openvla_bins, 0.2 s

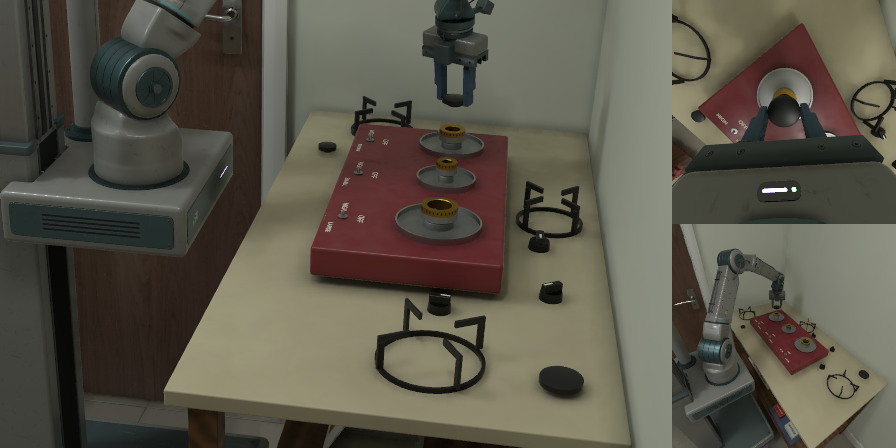R 216 -234 2029, 5 86 51, 78 28 -56, 46. Base. Camera 1627, 3 -90 -42

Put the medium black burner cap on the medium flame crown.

128 129 128 128 129 129 83 128 128 128
